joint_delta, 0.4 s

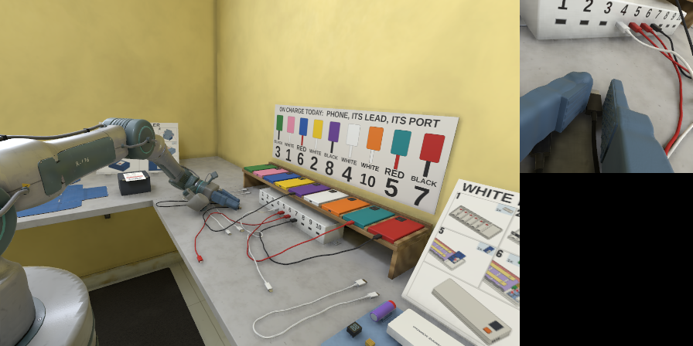R joints -72 78 51 -70 83 -56, 466 587 18, 85 -40 -34, -40 -91 8, 15. Torso joints 143. Base. Camera 357 -332 426, 20 94 -28, 98 -20 4

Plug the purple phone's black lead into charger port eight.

R499496506501502497496 B500500500
